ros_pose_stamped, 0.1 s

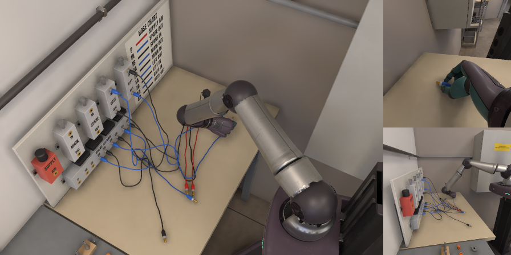R 354 -464 13, -16 -66 -73, -97 24 0, 1, tips 17 35 124, 16 59 125, 6 44 63, -10 42 57, -22 41 51. Base. Camera 245 507 1280, 16 -57 -80, -96 -27 0
pose: {position: {x: 0.3544, y: -0.4637, z: 0.0130}, orientation: {x: 0.575, y: -0.731, z: 0.226, w: 0.289}}
gripper: {position: 0.0011}
thumb: {thumb_x: 0.0166, thumb_y: 0.0354, thumb_z: 0.1242}
index: {index_x: 0.0163, index_y: 0.0586, index_z: 0.1249}
middle: {middle_x: 0.0061, middle_y: 0.0443, middle_z: 0.0635}
ring: {ring_x: -0.0099, ring_y: 0.0417, ring_z: 0.0565}
little: {little_x: -0.0216, little_y: 0.0413, little_z: 0.0514}
base: {forward: 0.0000, left: 0.0000, turn_left: 0.000}

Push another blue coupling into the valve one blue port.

pose: {position: {x: 0.3541, y: -0.4618, z: 0.0236}, orientation: {x: 0.577, y: -0.730, z: 0.226, w: 0.289}}
gripper: {position: 0.0000}
thumb: {thumb_x: 0.0166, thumb_y: 0.0484, thumb_z: 0.1202}
index: {index_x: 0.0173, index_y: 0.0476, index_z: 0.1209}
middle: {middle_x: 0.0061, middle_y: 0.0447, middle_z: 0.0633}
ring: {ring_x: -0.0105, ring_y: 0.0422, ring_z: 0.0561}
little: {little_x: -0.0211, little_y: 0.0407, little_z: 0.0518}
base: {forward: 0.0001, left: 0.0000, turn_left: 0.000}
